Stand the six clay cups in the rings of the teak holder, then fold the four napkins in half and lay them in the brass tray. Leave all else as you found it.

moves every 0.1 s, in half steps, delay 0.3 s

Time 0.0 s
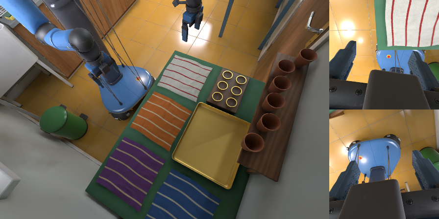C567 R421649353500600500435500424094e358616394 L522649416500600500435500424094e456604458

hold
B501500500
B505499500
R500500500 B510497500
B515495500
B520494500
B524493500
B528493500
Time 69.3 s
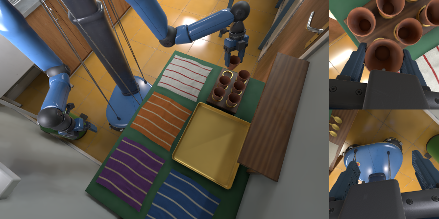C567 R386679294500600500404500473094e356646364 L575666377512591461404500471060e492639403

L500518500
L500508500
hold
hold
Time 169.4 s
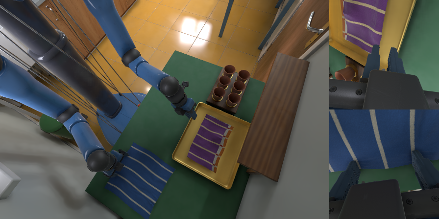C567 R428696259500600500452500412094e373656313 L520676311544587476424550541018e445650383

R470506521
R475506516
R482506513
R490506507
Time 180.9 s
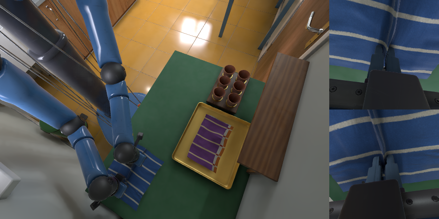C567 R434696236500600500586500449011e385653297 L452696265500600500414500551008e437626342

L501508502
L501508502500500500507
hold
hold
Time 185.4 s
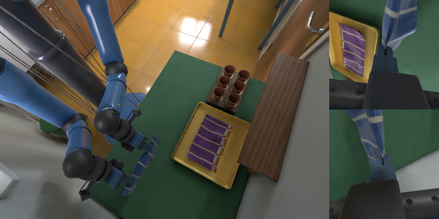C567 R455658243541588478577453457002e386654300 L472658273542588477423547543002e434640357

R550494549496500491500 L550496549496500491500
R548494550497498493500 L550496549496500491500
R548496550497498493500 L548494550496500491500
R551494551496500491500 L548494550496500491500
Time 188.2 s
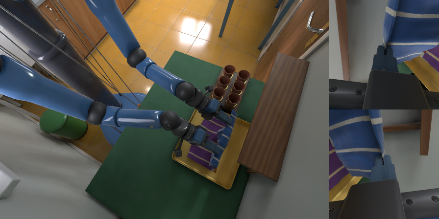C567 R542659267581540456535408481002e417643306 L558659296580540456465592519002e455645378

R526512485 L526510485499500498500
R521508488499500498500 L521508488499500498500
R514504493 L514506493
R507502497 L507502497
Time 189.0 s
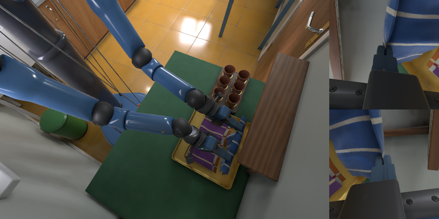C567 R551663262581538456533407482002e425638303 L567663291581537455467593518002e461640373

hold
hold
hold
hold
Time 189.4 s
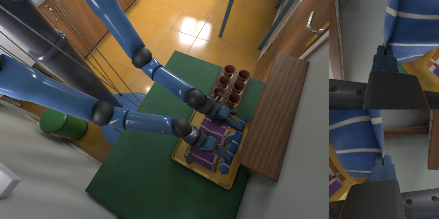C567 R551662262581538456533407482002e425638303 L567663291581537455467593518002e461640373

R493504503501500502500 L491504504501500502500
R484510508 L484508508
R478512510502500504500 L478512510502500504500
R476512511503500505500 L476512511504500505500
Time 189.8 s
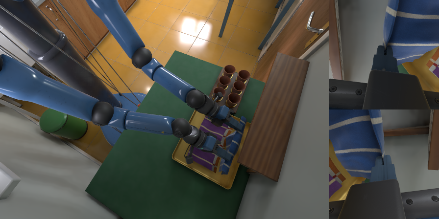C567 R551663262581538456533407482002e425638303 L567663291581538456467593518002e461640373

R476514511503500505500 L476514511504500505500
R476518511503500505500 L476516511503500505500
R476516511503500507500 L476516511503500507500
R476516511503500507500 L476516511503500507500
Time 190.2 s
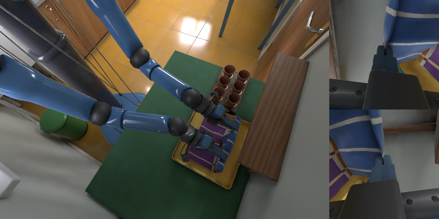C567 R546665264580541457536409480002e421641305 L562665294580541456464591520002e458642375

R476516511503500507500 L476518511503500507500
R476518511504500509500 L476520511506500508500
R479520512504500509500 L478518510506500508500
R479520512504500509500 L479518512504500509500
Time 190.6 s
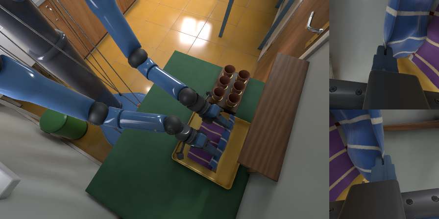C567 R541669266578546458541411478002e417643306 L557669296578546457459589522002e455645377

R477522513505500511500 L479522512505500511500
R479520512507500510500 L479520512505500511500
R480518509507500510500 L479520512505500511500
R478522510506500513500 L479522512508500512500
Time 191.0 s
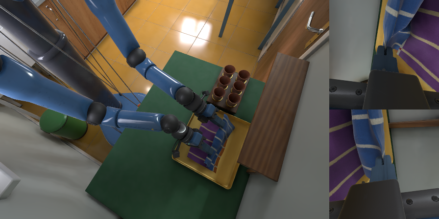C567 R536674269574553459547415475002e414645307 L552674299574553459453585525002e453646379

R479522512506500513500 L479522512508500512500
R479522512508500512500 L478522510506500513500
R479522512506500513500 L479522512506500513500
R477520513505500511500 L477520513507500510500
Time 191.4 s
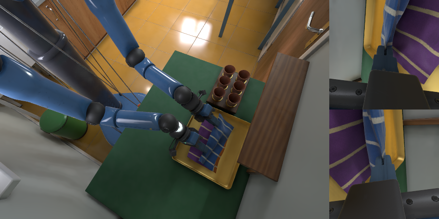C567 R531679271569561462554421471002e412646307 L548679301569561462446579530002e451647380

R477518513504500509500 L477518513506500508500
R476516514506500508500 L477514513504500509500
R476512514506500508500 L476512514504500509500
R476510514503500507500 L476512514503500507500
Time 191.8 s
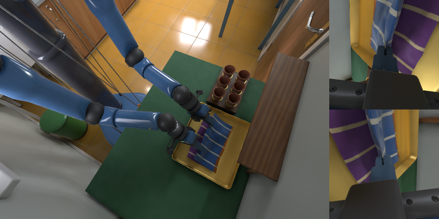C567 R527683274564569465561427468002e411647308 L543684304564569465440573533002e450648381

R478508510503500505500 L478508510503500505500
R484506508502500504500 L484506508502500504500
L491504504
hold
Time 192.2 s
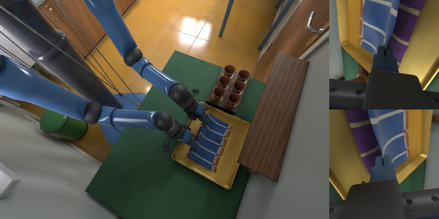C567 R521686277560573468564432465002e408648309 L538686307560573467436568535002e448649383

R500500500
hold
R500498500500500500516 L500498500500500500516
R500498500
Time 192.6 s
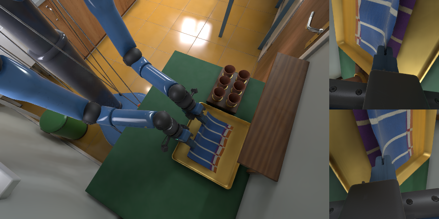C567 R520687278559574468565433465002e406649309 L536687308559574468435567535002e446650384

hold
L500500500
hold
hold
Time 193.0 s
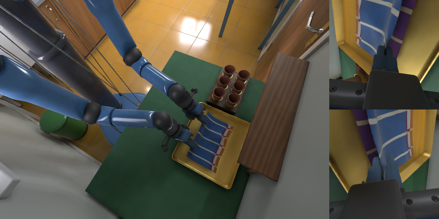C567 R520687278559574468565433465018e406649309 L536687307559574468435567535011e447650384

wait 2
R495494503 L495494503
R489488505 L490488507
R486484509 L486484509
R486480509 L484480508
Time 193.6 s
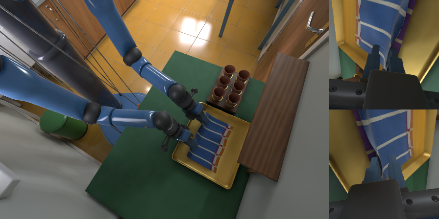C567 R520687278559574468565433465018e406649309 L536687307559574468435567535018e447650384

R485482509501500502500 L484482508501500502500
R482484509502500504500 L483486510502500504500
R477484513503500507500 L477484513505500506500
R471482518507500510500 L470482516507500510500
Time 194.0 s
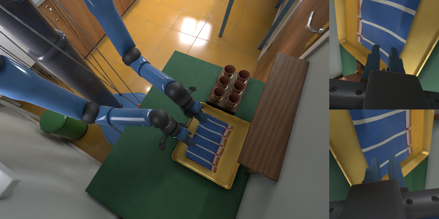C567 R517683279559574468565433465018e404650310 L533684309559574468435567535018e445651386

R466482521509500514500 L465480519507500514500
R463482520508500516500 L463482520509500518500
R466484518508500516500 L466486518509500515500
R474490515506502513500 L474488515508500512500
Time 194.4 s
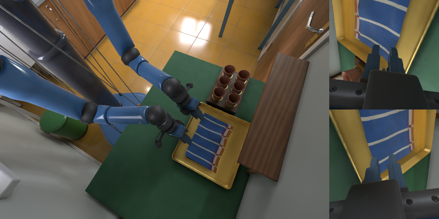C567 R512680282555578470569437463018e402651310 L528680312555578470432563538018e443651387

R483492510504502509500 L483492510506500508500
R487494506503500505500 L489494505503500505500
L493498503
hold
